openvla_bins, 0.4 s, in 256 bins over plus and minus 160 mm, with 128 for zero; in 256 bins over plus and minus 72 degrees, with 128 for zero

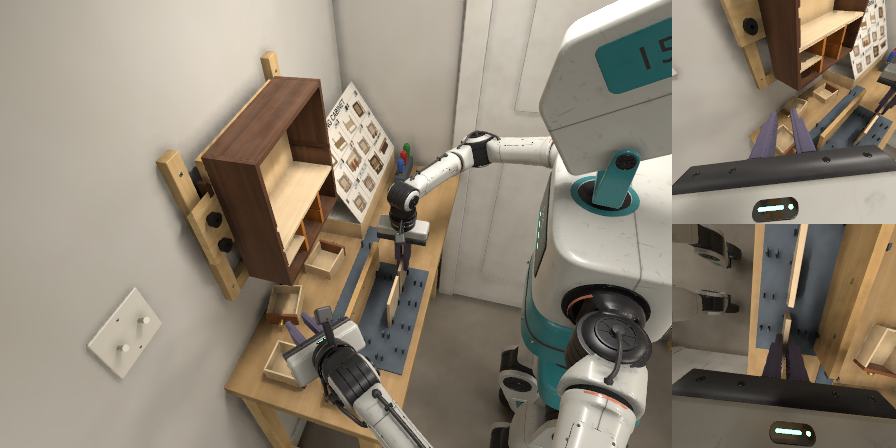R 190 115 1217, 11 70 70, -94 -17 31, 7. L -74 199 853, -39 -10 92, 84 -44 31, 24. Base. Camera 1040, -11 -70 -70

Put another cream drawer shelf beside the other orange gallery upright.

127 123 123 128 128 128 0 128 128 128 128 128 128 48 128 128 128
